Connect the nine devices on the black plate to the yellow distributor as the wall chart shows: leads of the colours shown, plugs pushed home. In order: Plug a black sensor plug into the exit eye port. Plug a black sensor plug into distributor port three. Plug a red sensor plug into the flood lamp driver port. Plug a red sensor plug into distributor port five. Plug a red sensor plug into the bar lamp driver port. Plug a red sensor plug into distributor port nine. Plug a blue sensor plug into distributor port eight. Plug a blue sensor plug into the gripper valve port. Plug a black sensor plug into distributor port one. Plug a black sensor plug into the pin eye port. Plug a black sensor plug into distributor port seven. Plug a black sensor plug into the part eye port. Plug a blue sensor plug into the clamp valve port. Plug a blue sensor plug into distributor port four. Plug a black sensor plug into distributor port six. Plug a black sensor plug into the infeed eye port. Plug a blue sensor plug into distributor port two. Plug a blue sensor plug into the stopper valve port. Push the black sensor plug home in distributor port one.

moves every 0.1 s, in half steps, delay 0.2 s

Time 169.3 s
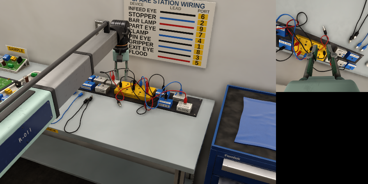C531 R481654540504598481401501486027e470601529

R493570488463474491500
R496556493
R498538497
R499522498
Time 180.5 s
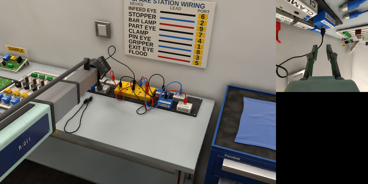C531 R440654566464550579415518451027e453622496

R485458469530476395500
R474472466524474392500
R467484466519474392500
R462496466512474392500
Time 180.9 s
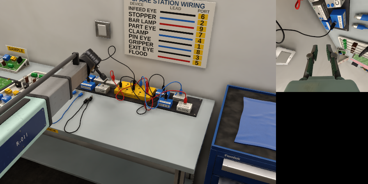C531 R438646561481550585446566449027e442616488

R462508466508476392500
R464522470501476392500
R469532474495476390500
R477542479489476391500
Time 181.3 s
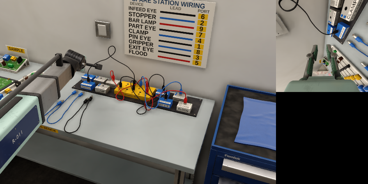C531 R433646556499550586501586450027e428616481

R481550483484474392500
R488552486478474393500
R492554491472474394500
R495554491469476400500
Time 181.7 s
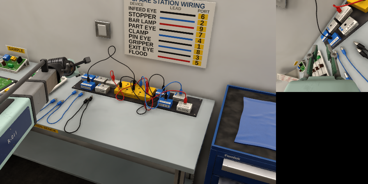C531 R429652552518550585555566449027e416622479

R497554495468480410500
R500558496472484431500
R501558497479490450500
R502550499486494471500
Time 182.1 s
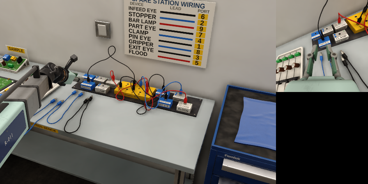C531 R428661551534550580585519451027e408630481

R500536500
R500520500
hold
hold
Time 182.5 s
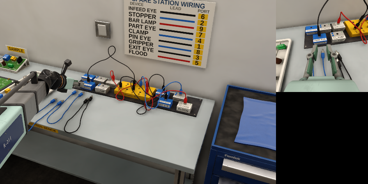C531 R428669551540550577589500454027e406636483

hold
hold
R500512500
R500524500
R499536498
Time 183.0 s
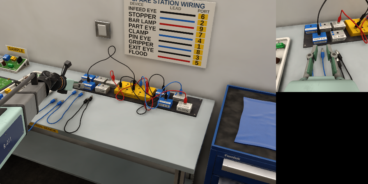C531 R428669551540550577589500454027e406636483

R499544498
R499548498
R501548497
R500540500
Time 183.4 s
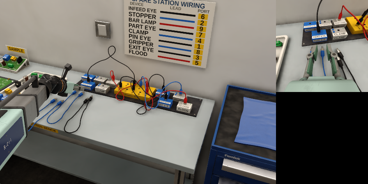C531 R428675551540550577589500454027e406642483

R502530499
R500520500498498501500
hold
hold
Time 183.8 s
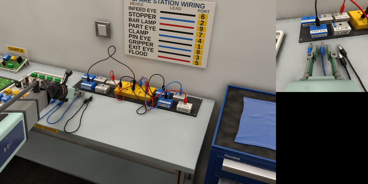C531 R428681551540550577589500454027e406647483

hold
hold
R500500500500500500472
hold
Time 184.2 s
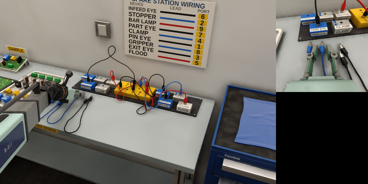C531 R428682551539550577589500455028e406647483

hold
hold
hold
hold
hold
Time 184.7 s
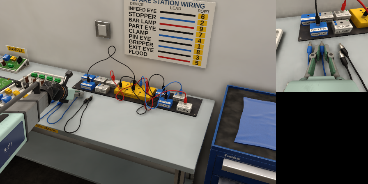C531 R428682551539550577589500455013e406647483

hold
hold
R500480500
R500458500502502503500
R500428500505504518500
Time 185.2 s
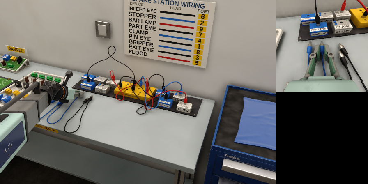C531 R428682551539550577589500455013e406646483

R499410498509510536500
R500404500512516562500
R500410500516524585500
R502416503515530600500
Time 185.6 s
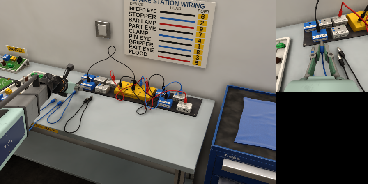C531 R428669550534553577586516451013e409634482

R507420505512536606500
R518424511504540608500
R528428514497544608500
R540438521490548604500
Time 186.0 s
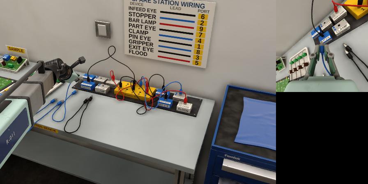C531 R429656551516562577553560440013e419619482

R551450524485550603500
R562464529478554600500
R569476532472558596500
R573488532466562590500
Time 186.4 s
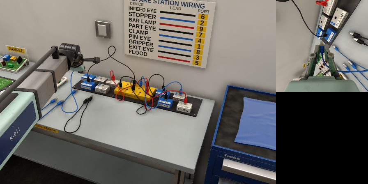C531 R436648554498571570495570429013e434607490

R575500531461564584500
R574516529456568580500
R570534530452570573500
R558556525451568564500
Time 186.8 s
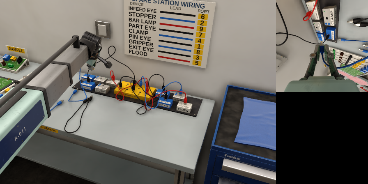C531 R448647559483579558442540429013e452603502

R548574519456562552500
R532584512469544534500
R519580505
R508564502492510507500
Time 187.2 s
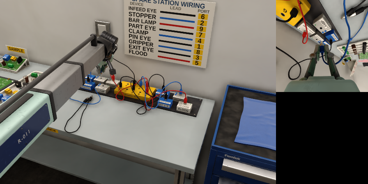C531 R457657563475585546414502449013e464609513

R503544501
hold
hold
hold
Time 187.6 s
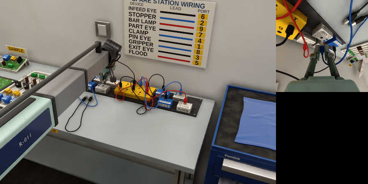C531 R458666563474586544412497453013e465616514

hold
hold
hold
hold
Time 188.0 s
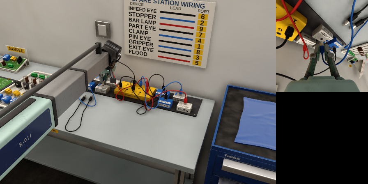C531 R458666563474586544412497453013e465616514

hold
R500506500
R497512499
R497518499
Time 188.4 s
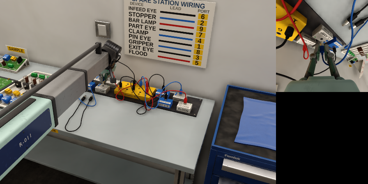C531 R458666563474586544412497453013e465616514

R498520501
R500522500
R500524500
R500526500
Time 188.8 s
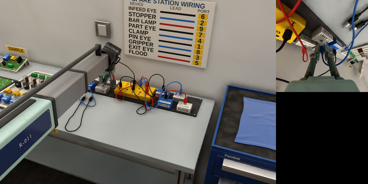C531 R457669563474586544412498453013e465619514

R500528500
R500528500
R500528500
R500524500496500500500
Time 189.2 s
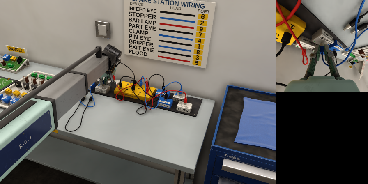C531 R457671563474585545412498453013e465621514

hold
R500510500
R500502500
R498498501
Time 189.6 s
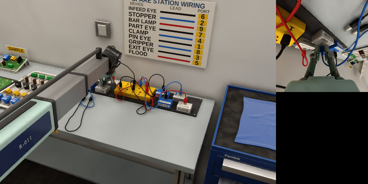C531 R457672563474585545412498453013e465622514

R498494501
hold
hold
R499500498
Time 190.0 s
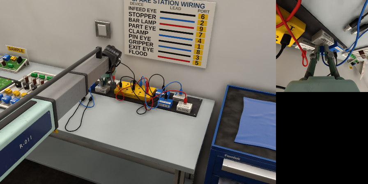C531 R457672563474586544412497453013e465621514

R499506498
hold
R499508498
hold
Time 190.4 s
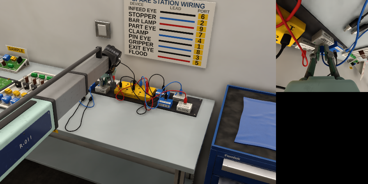C531 R457672563474586544411497454013e465621514

hold
R500508500498500501514
hold
hold
R500500500
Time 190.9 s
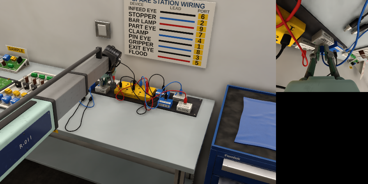C531 R457672563474586544412497454020e465622514

hold
hold
R502482496
R506458490
R511424482
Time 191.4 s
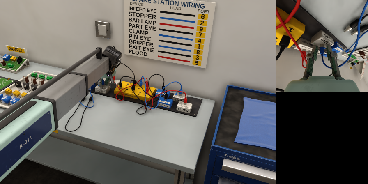C531 R457673563474586544412497454027e465621514

R508398477499504503500
R492388482497526515500
R471396489493552532500
R450424501489574545500
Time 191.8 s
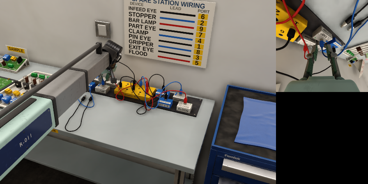C531 R458661561474586544411496455027e466609511

R436454513486588556500
R428478520485592563500
R426492524483594567500
R428498523482592570500
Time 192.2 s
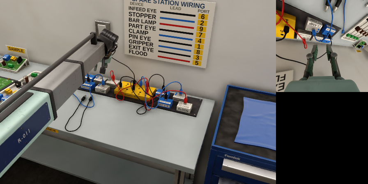C531 R451649561472582550404472493027e459603508

R427500525481592573500
R427502525481590575500
R427502525482588577500
R426502524480586578500
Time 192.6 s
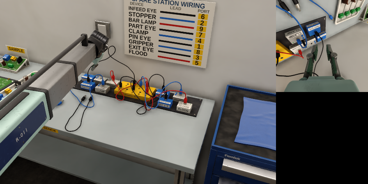C531 R439648565469576558431441541027e450606508

R426502524479584581500
R426506524478582584500
R427508525479580585500
R429514524478578586500
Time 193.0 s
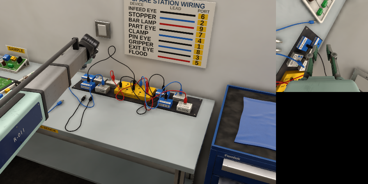C531 R427649569467569565487429569027e441610507

R430520523479574588500
R436532520478572591500
R442544519478570591500
R453554515479564588500
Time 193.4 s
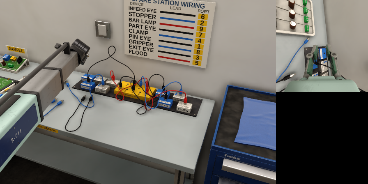C531 R416651573466560572548446569027e431617507

R463564512479556581500
R474570508485542563500
R486572503490530543500
R494558501495516524500
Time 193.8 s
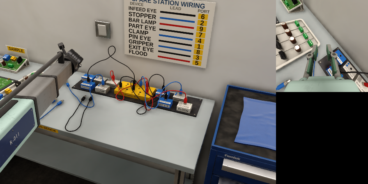C531 R409660575465553577586485549027e426629506

R497542499
R498522501
hold
hold
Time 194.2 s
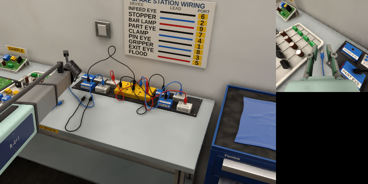C531 R407669576465550579591500540027e425636506

hold
R500512500
R501524497498500501500
R501536497
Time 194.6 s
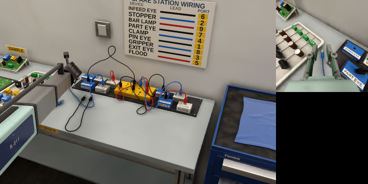C531 R407670576465550579591500540027e425637506

R501544497
R499548498499500498500
R500548500
R500540500
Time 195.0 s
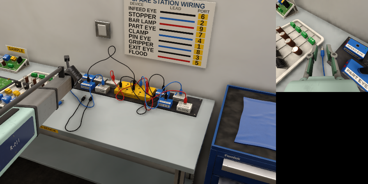C531 R407676575465550579591500540027e425642506

R500530500
R500520500
hold
hold
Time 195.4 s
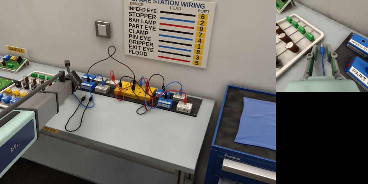C531 R407681575465551579591500540027e425647506

hold
hold
R500500500498500501472
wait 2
R500500500500500500500
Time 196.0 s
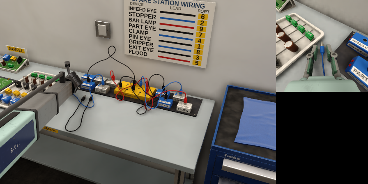C531 R407682575465551579591500540025e425647506

hold
hold
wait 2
R503482498
R507460496
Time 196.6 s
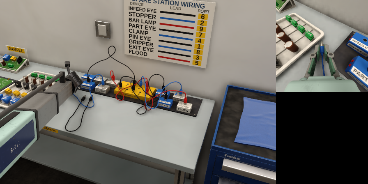C531 R407682575465551579591500540013e425647506

R515428494502498495500
R522400490502496487500
R529378486507490471500
R534370479509486456500
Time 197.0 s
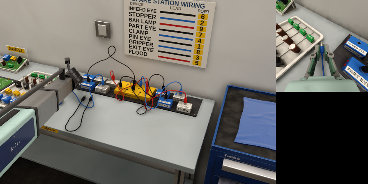C531 R409673575466551579591498541013e426639505

R542378465511480439500
R551392448511474427500
R561418429510470421500
R569442410507466420500
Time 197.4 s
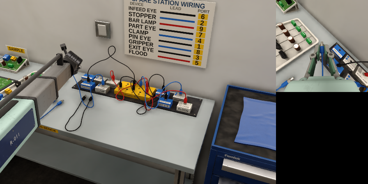C531 R415653570474556578582470549013e428619500

R575466400503464420500
R580480397500464419500
R589488401497462421500
R597492408495460422500
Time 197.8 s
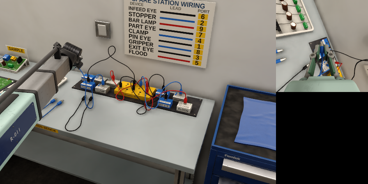C531 R427646555485563576550438561013e431610487

R608496418490458425500
R615500428488456426500
R620500439485454428500
R625500450483452429500
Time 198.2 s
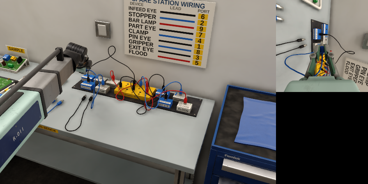C531 R443645541497570571506429570013e440606476

R631502463479452431500
R633502480479450434500
R633502500476448438500
R633500519474446439500
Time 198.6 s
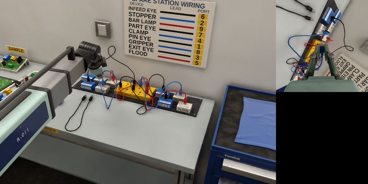C531 R463645534506576564462442572013e452603473

R632500538471444441500
R625504551470444443500
R623516559469444449500
R615534561472446454500
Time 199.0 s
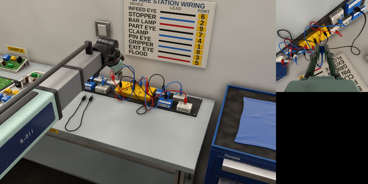C531 R484645538514582556427471561013e467600483

R599564552476456465500
R574588541482466476500
R546596524489480485500
R526588513
